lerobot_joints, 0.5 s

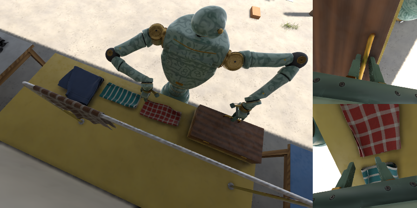R joints 70 52 -90 130 96 -102 22, 330 -189 94, 0 1 -100, 100 -1 0, 50. L joints 51 115 -83 138 76 -49 -39, 252 450 134, 25 1 -97, -97 -1 -25, 20. Torso joints 354. Base. Camera 771 2 1073, -39 -10 -92, -38 92 6
{"right_j1.pos": 69.9, "right_j2.pos": 51.6, "right_j3.pos": -89.6, "right_j4.pos": 130.4, "right_j5.pos": 96.2, "right_j6.pos": -102.2, "right_j7.pos": 22.3, "right_grip.pos": 45, "left_j1.pos": 51.4, "left_j2.pos": 115.0, "left_j3.pos": -82.9, "left_j4.pos": 138.5, "left_j5.pos": 76.3, "left_j6.pos": -49.3, "left_j7.pos": -39.1, "left_grip.pos": 18, "t1.pos": 353.7, "forward.pos": 0.0, "left.pos": 0.0, "turn_left.pos": 0.0}

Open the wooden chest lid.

{"right_j1.pos": 69.9, "right_j2.pos": 51.6, "right_j3.pos": -89.6, "right_j4.pos": 130.5, "right_j5.pos": 96.2, "right_j6.pos": -102.3, "right_j7.pos": 22.3, "right_grip.pos": 45, "left_j1.pos": 51.4, "left_j2.pos": 114.9, "left_j3.pos": -83.0, "left_j4.pos": 138.4, "left_j5.pos": 76.3, "left_j6.pos": -49.2, "left_j7.pos": -39.1, "left_grip.pos": 9, "t1.pos": 353.7, "forward.pos": 0.0, "left.pos": 0.2, "turn_left.pos": 0.0}
